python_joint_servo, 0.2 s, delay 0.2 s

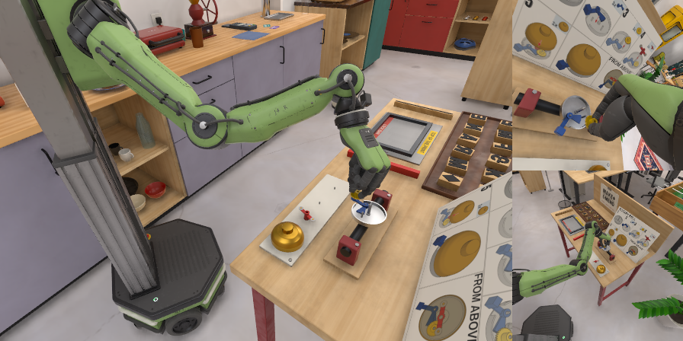R joints 37 46 68 -100 51, 483 -616 992, -20 -2 -98, 15 -99 -1, 1, tips 15 34 124, 16 56 126, 7 44 66, -10 41 59. Torso joints 738. Base. Camera 123 -966 1416, 28 74 -61, 92 -39 -5
arm.servo_j([0.644, 0.805, 1.186, -1.748, 0.882])
arm.gripper.move(0.001)
arm.move_thumb(0.015, 0.034, 0.124)
arm.move_index(0.016, 0.056, 0.126)
arm.move_middle(0.007, 0.044, 0.066)
arm.move_ring(-0.010, 0.041, 0.059)
torso.move(0.738)
base.move(0.000, 0.000, 0.000)

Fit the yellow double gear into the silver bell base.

arm.servo_j([0.653, 0.806, 1.068, -1.607, 0.848])
arm.gripper.move(0.000)
arm.move_thumb(0.016, 0.043, 0.121)
arm.move_index(0.017, 0.046, 0.122)
arm.move_middle(0.007, 0.045, 0.063)
arm.move_ring(-0.010, 0.043, 0.057)
